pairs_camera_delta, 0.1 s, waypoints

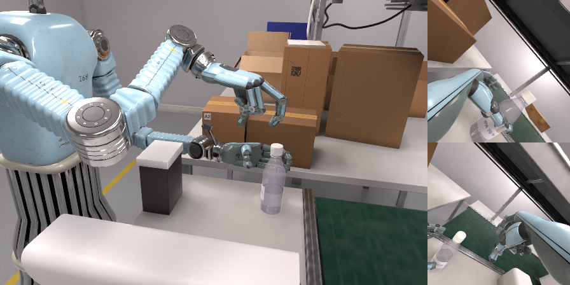R 99 -53 743, 12 94 33, 94 -1 -34, 58, tips 16 52 128, 25 127 127, 7 127 127, -9 63 71, -21 60 63. L 159 58 918, 27 39 -88, -96 9 -25, 105, tips 16 -28 127, 25 -150 127, 7 -150 127, -11 -150 123, -27 -153 106. Camera 542, 2 -92 -40

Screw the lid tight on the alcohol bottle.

R: position x=+0 y=+0 z=+0 rotation rx=+0.0 ry=+0.1 rz=+0.1 grip=+1 thumb thumb_x=+0 thumb_y=-1 thumb_z=+0 index index_x=+0 index_y=+0 index_z=+0 middle middle_x=+0 middle_y=+0 middle_z=+0 ring ring_x=+0 ring_y=+0 ring_z=-1 little little_x=+0 little_y=+0 little_z=-1 | L: position x=-14 y=-46 z=+35 rotation rx=+0.5 ry=+0.4 rz=-0.1 grip=-1 thumb thumb_x=+0 thumb_y=+0 thumb_z=+0 index index_x=+0 index_y=-1 index_z=+0 middle middle_x=+0 middle_y=+0 middle_z=+0 ring ring_x=+0 ring_y=+0 ring_z=+0 little little_x=+0 little_y=+0 little_z=+0
